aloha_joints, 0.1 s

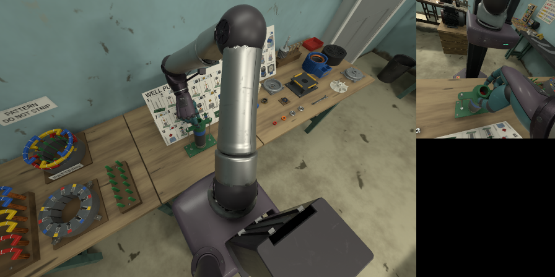R joints 30 43 34 95 -16 91 -134, 393 -69 229, -16 -30 -94, -88 47 0, 21, tips 15 23 124, 15 72 125, 6 45 62, -10 43 56, -22 42 51. Torso joints 724. Base. Head -31 60. Camera -1 119 833, 43 -26 -87, -52 -86 0
[0.526, 0.744, 0.588, 1.652, -0.286, 1.590, -2.345, 0.22, 0.015, 0.023, 0.124, 0.015, 0.072, 0.125, 0.006, 0.045, 0.062, -0.010, 0.043, 0.056, -0.022, 0.042, 0.051, 0.724, 0.000, 0.000, 0.000, -0.542, 1.048]

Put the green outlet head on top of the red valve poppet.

[0.527, 0.740, 0.589, 1.652, -0.285, 1.593, -2.346, 0.23, 0.015, 0.022, 0.124, 0.015, 0.073, 0.125, 0.006, 0.045, 0.064, -0.010, 0.042, 0.058, -0.021, 0.041, 0.052, 0.724, 0.000, 0.000, 0.000, -0.540, 1.048]
